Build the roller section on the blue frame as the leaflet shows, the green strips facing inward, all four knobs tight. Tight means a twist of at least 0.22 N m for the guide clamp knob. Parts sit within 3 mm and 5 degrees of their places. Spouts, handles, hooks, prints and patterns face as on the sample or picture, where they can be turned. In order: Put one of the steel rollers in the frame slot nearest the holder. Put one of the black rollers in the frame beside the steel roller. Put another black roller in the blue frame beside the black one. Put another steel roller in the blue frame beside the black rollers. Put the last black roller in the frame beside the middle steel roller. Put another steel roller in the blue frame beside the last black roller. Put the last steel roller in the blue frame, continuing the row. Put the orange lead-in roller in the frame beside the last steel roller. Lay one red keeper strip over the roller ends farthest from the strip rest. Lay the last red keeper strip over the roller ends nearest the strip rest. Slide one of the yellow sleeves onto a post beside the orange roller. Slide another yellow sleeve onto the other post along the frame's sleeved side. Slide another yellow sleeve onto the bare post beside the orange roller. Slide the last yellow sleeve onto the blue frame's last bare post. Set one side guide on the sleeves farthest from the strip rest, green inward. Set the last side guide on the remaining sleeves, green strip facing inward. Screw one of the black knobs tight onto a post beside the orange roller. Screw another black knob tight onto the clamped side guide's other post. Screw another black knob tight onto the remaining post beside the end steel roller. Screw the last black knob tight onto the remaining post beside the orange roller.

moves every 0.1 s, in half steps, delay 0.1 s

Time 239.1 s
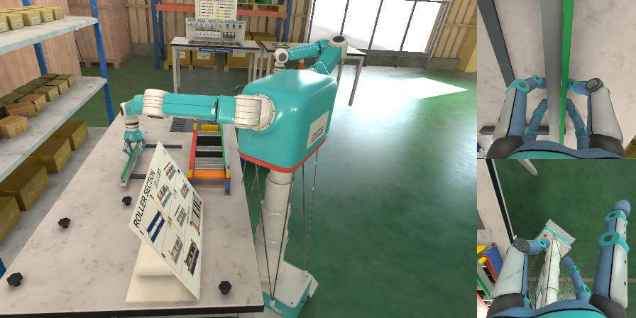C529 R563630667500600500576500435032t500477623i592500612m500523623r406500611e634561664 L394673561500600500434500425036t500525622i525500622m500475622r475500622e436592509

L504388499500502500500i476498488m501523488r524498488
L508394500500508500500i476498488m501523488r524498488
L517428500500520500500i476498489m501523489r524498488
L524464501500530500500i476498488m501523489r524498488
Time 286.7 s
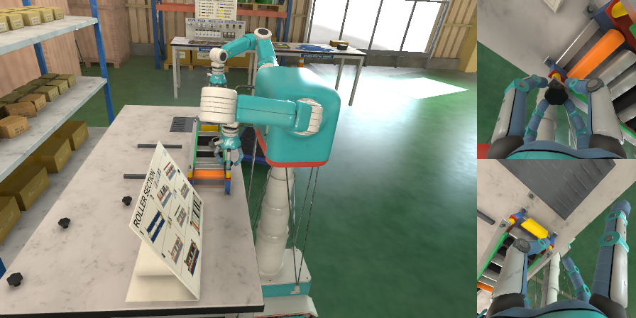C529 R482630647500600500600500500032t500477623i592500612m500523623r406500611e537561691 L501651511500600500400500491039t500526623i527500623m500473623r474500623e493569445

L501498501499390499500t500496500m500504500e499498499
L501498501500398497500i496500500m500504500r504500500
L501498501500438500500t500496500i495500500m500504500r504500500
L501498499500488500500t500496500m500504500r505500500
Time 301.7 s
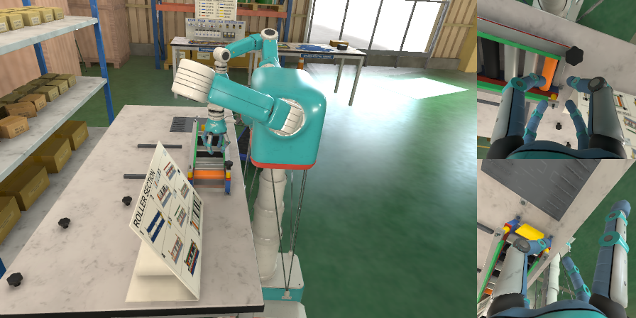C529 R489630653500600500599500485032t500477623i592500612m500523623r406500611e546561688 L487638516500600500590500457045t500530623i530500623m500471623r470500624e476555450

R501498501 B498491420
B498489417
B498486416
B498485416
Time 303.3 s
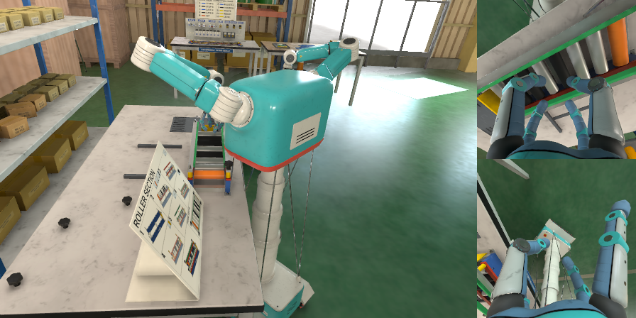C529 R575630663500600500563500423032t500477623i592500612m500523623r406500611e643560649 L481638563500600500538500407045t500530623i530500623m500471623r470500624e428555524

hold
L500498497
hold
R503498497
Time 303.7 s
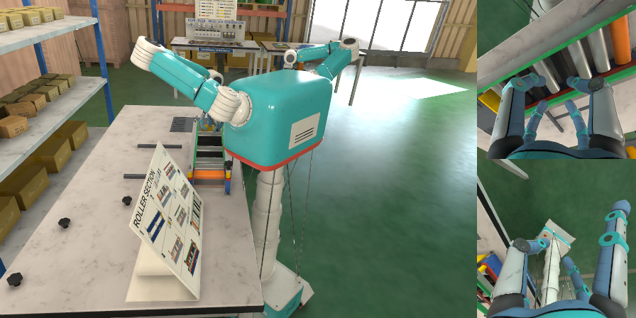C529 R574630664500600500563500422032t500477623i592500612m500523623r406500611e643561648 L481638564500600500537500407045t500530623i530500623m500471623r470500624e428555525

R501498499
hold
hold
hold
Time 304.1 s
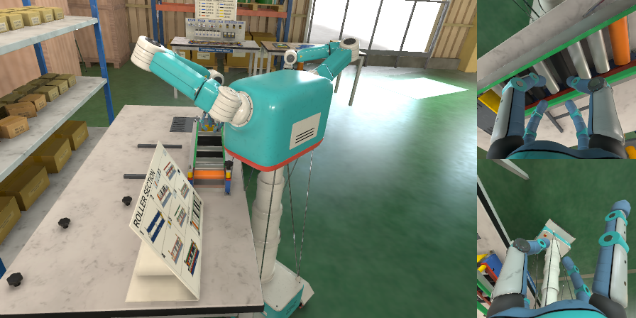C529 R574630664500600500563500423032t500477623i592500612m500523623r406500611e643561648 L481638564500600500538500407045t500530623i530500623m500471623r470500624e428555525

L489500492500490500500t500503500i503500500m500496500r497500499 B500500500
L470504485500480500500t500504500i504500500r496500499
L456506476500474500500
L449506472500468500500i502500500r498500500
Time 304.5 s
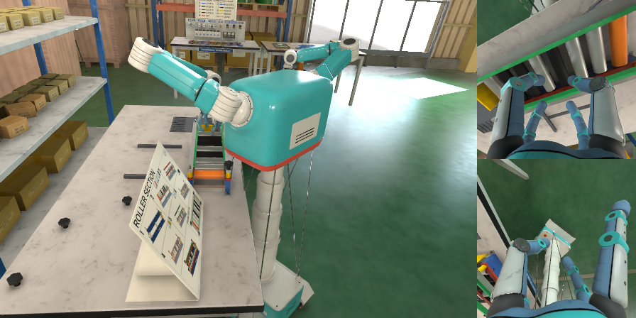C529 R574630664500600500563500423032t500477623i592500612m500523623r406500611e643561649 L477639562500600500546500411051t500532623i533500623m500468623r468500623e426556521

L448508471500464500500
L445508471501464501500
L445508471500464500500e491504435
L445508471500464500500
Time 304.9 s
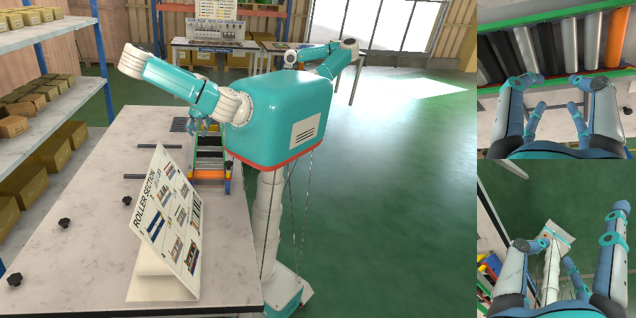C529 R574630664500600500563500423032t500477623i592500612m500523623r406500611e643561649 L467640556500600500565500424053t500533623i534500623m500467623r467500623e422558507

L448508471500466503500
L448508468499466501500
R501498499 L450508465500464500500
L452508463500464500500
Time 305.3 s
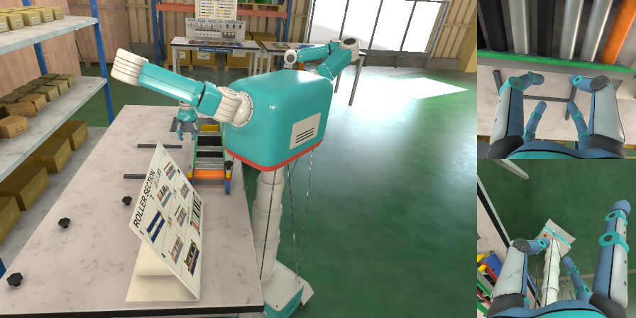C529 R574630664500600500563500423032t500477623i592500612m500523623r406500611e643561649 L454643549500600500585500447053t500534623i534500623m500467623r466500623e421560493

L455508461500464500500
L456508459500464500500
L459508456501464501500
L460508455501464501500
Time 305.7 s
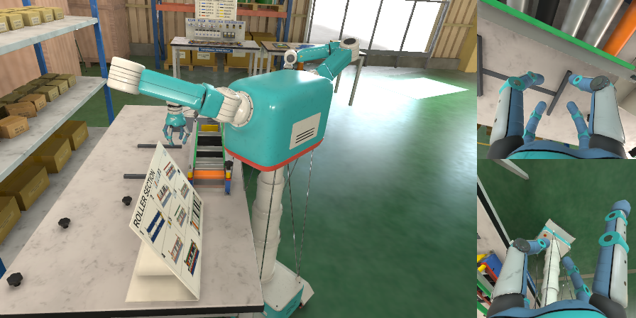C529 R574630664500600500563500423032t500477623i592500612m500523623r406500611e643560648 L444645540500600500596500471053t500534623i534500623m500467623r466500623e423562479

L463508452500464500500
L464508451499466501500
L466508449499466501500
L467508448500464500500
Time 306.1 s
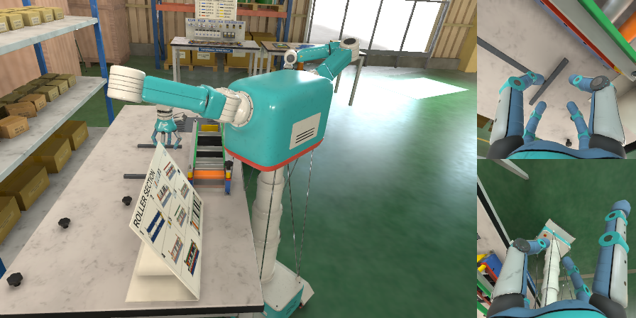C529 R574630664500600500563500423032t500477623i592500612m500523623r406500611e643560648 L436647530499600500600501497053t500534623i534500623m500467623r466500623e427565466

L470508445500464500500
L470508445500464500500
L470508445500464500500
L469508446500464500500
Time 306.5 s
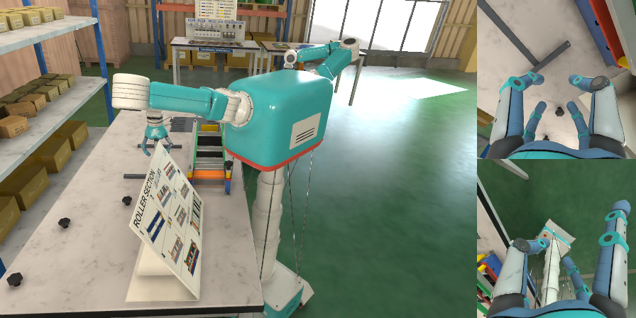C529 R574630664500600500563500423032t500477623i592500612m500523623r406500611e643560648 L430650519500600500597500524053t500534623i534500623m500467623r466500623e434566454

L469510446500464500500
R500498500 L470508445500464500500
L471508444500466500500
L470508445500466500500
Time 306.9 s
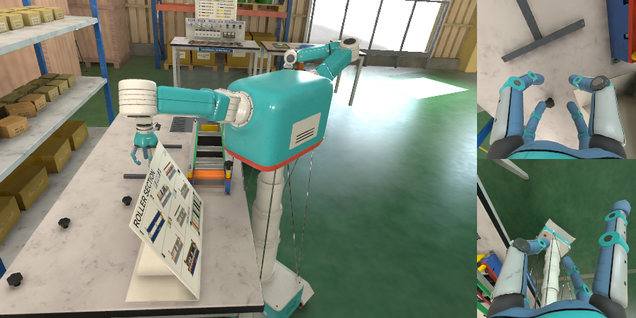C529 R574630664500600500563500423032t500477623i592500612m500523623r406500611e643561649 L423652507500600500587500549053t500534623i534500623m500467623r466500623e441567445

L469510446500464500500
L469508446499464501500e527508473
L470508445499464501500
L470508448500464500500
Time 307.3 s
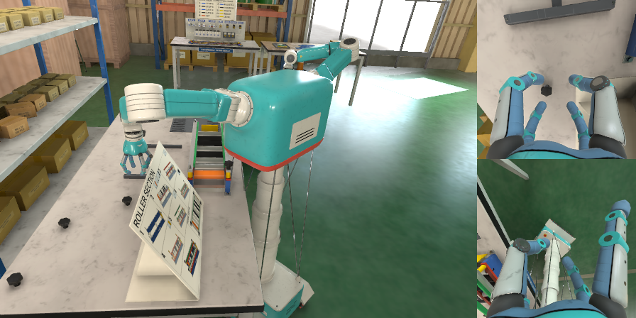C529 R574630664500600500563500423032t500477623i592500612m500523623r406500611e643561649 L416654496500600500571500570053t500534623i534500623m500467623r466500623e447568440

L470510445500464500500
L470512448500466500500
L476524456500466500500
L483540469500468500500
